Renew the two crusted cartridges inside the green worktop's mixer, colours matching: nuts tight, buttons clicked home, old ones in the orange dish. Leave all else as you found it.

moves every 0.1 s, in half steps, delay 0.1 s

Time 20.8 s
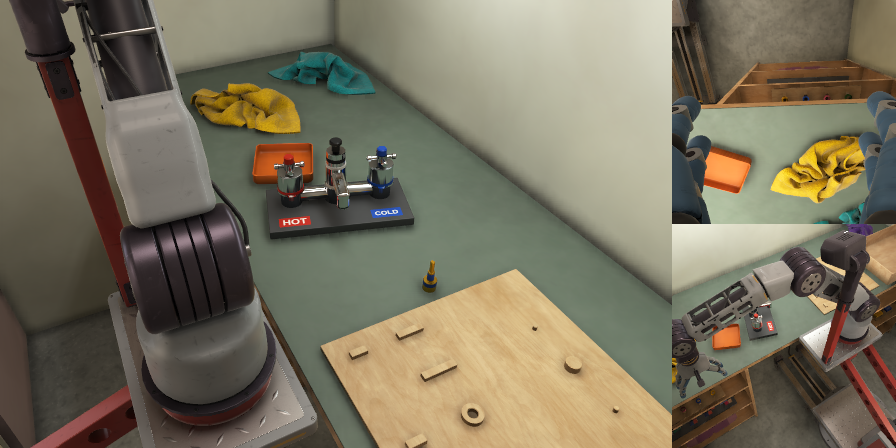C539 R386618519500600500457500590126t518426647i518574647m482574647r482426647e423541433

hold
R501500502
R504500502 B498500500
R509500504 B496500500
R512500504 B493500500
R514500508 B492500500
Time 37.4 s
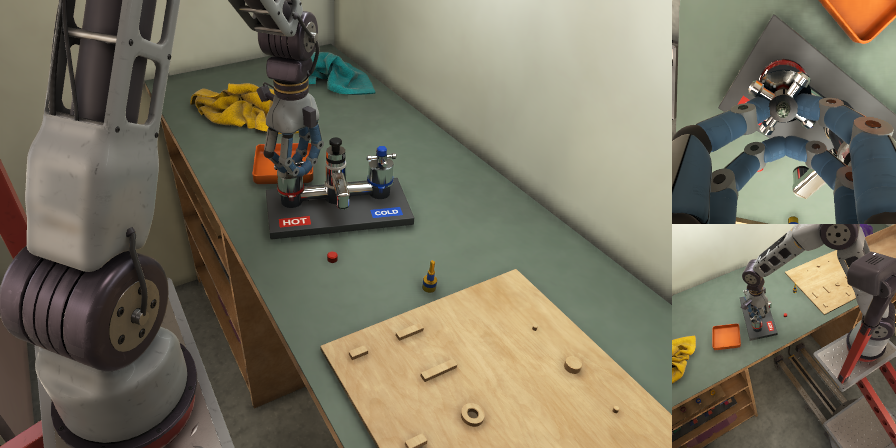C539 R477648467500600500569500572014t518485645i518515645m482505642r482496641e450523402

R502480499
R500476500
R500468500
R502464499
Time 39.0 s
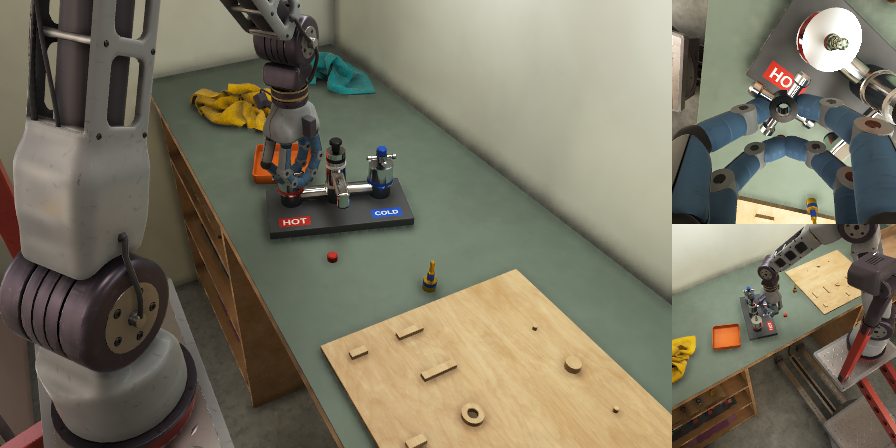C539 R477647447500600500569500572014t517485645i518515645m482505642r482496641e449517389

R501562403t502540472i499448457
R500570413
R501578429
R500576455
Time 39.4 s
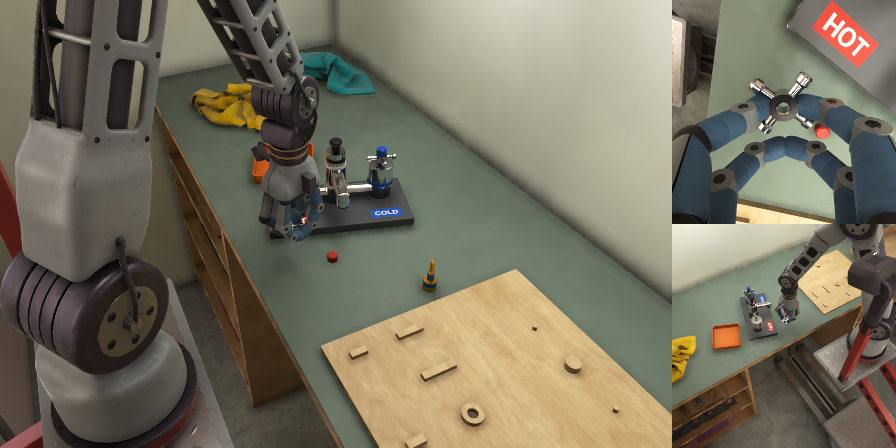C539 R478660431500600500569500572014t520485645i518515645m482505642r482496641e451517387

R501564478
R500544493
R499524498
R498510501t498538474i499450460m500460466r500539466
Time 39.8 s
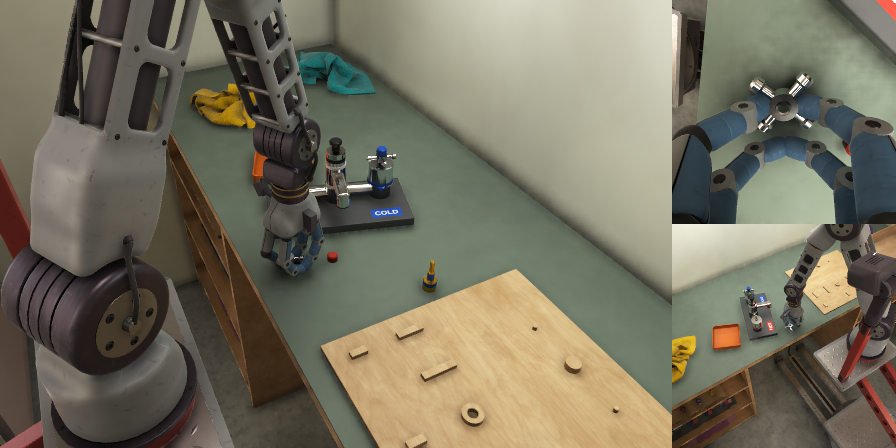C539 R478672426500600500569500572014t520485645i518515645m482505642r482496641e458522395

Rt498534479i499455469m500465474r500534474
Rt499529485i499461477m500471482r500528482
Rt500523489i499469484m500478488r500521488
Rt500515494i499478491m500486493r500513493
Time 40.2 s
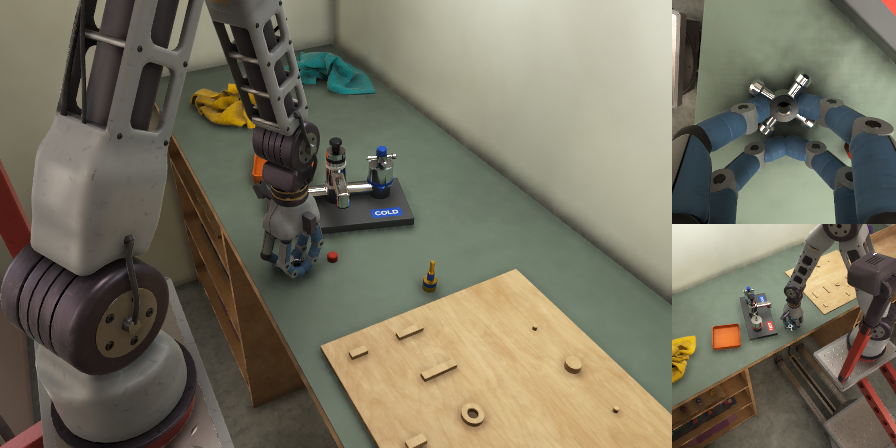C539 R478673426500600500569500572014t518485645i518516646m482506642r482496642e459523396

Rt500505498i500492497m500495497r500505497
R500498500t500500499i500499500m500499500r500501500
Rt500500499i500500499m500500499r500501499
Rt500500499i500500499m500500499r500500499
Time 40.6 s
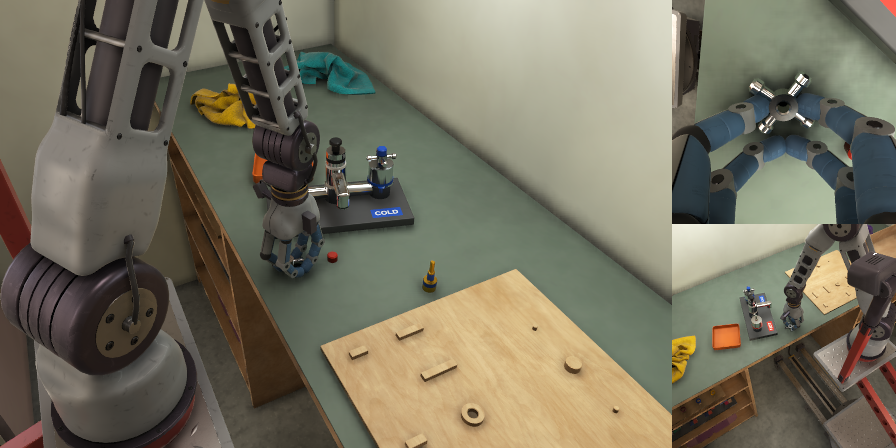C539 R478673426500600500569500572018t518483646i518517646m482507643r482494643e459523396

Ri500500499m500500499
Rt500498500i500502500m500502500r500498500
Rt500495500i500505500m500508501r500492501
Rt500494501i500505501m500511503r500487503
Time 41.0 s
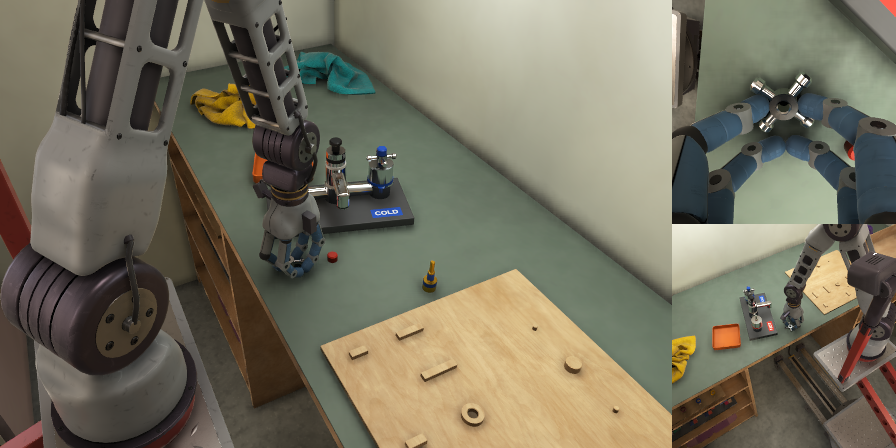C539 R478673426500600500569500572022t518481645i518519646m482509643r482493642e459523396

Rt500496501m500511503r500487504
R500490500t500497501m500509503r500490503
R500476500t500495500i500505500m500509501r500490501
R501454502t500492500i500508500m500511501r500489501
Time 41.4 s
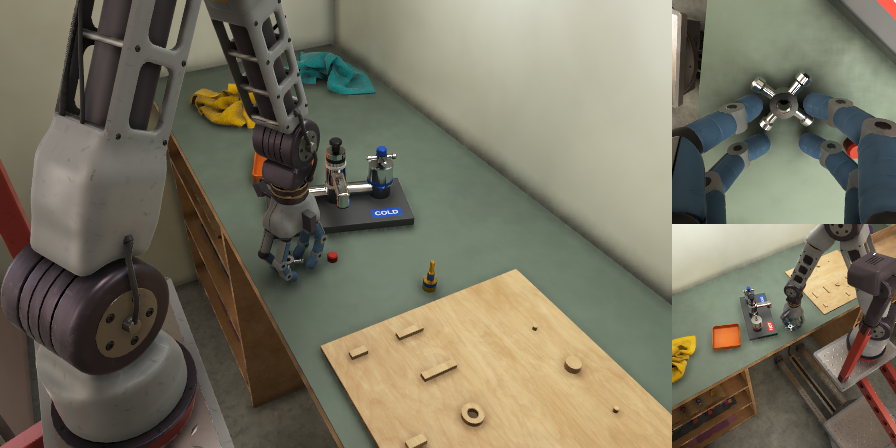C539 R478671426500600500569500572032t518476647i518523647m482521646r482479646e458522396

R500430507t500493500i500508500m500509500r500491500
R499416522t500496500m500506500r500494500
R498416542r500497500
R495426560
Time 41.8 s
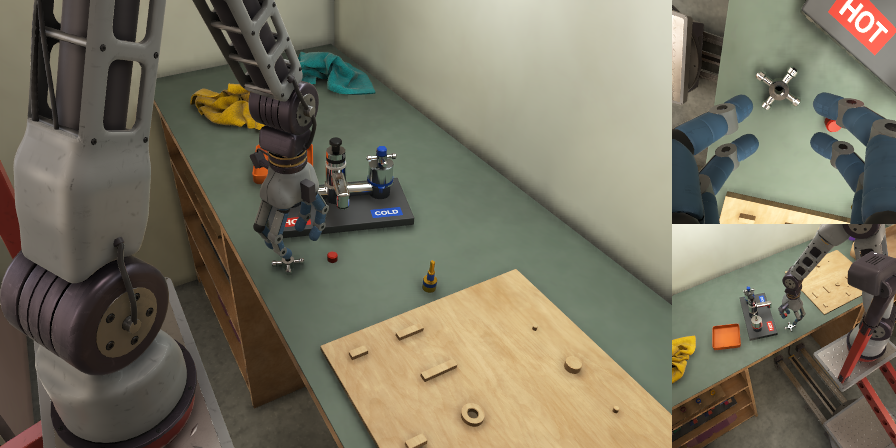C539 R478657429500600500569500572047t518468646i518531647m482531647r482469646e451516386

R494438577
R494452589
R493462594
R491466595
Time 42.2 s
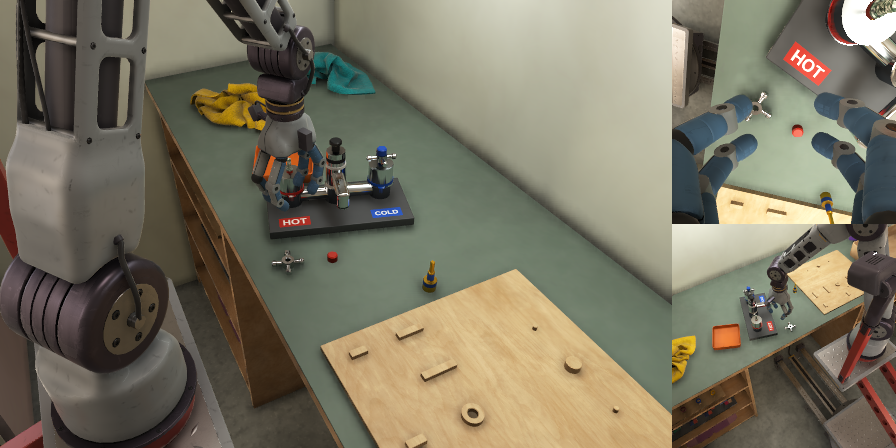C539 R476644446500600500569500572048t518468646i518532647m482532647r482468646e447515385

R492466597
R492478590
R494498577
R496516554
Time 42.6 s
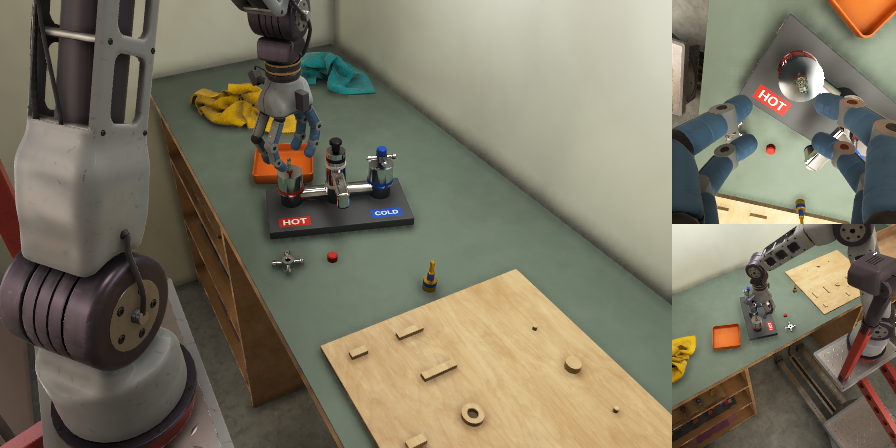C539 R474638465500600500569500572048t518468646i518532647m482532647r482468647e447518394

R498524527
R500522507
R500512500
hold
